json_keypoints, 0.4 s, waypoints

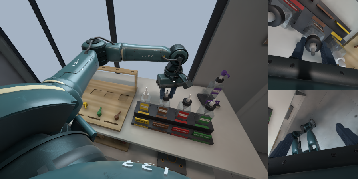R 338 -351 1151, 0 0 -100, -34 -94 0, 110. L 480 166 980, 0 -1 -100, -74 68 0, 38. Base. Head 39 40. Camera 94 54 1337, 59 48 -65, 64 -77 0
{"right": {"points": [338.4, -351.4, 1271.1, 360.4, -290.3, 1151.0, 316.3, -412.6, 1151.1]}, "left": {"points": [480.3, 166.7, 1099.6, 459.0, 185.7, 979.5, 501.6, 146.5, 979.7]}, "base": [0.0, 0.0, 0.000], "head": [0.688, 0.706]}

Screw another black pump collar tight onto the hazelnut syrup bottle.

{"right": {"points": [338.8, -351.2, 1270.9, 360.7, -290.1, 1150.9, 316.7, -412.4, 1151.0]}, "left": {"points": [480.8, 167.0, 1097.4, 481.5, 177.4, 977.4, 479.8, 156.0, 977.4]}}
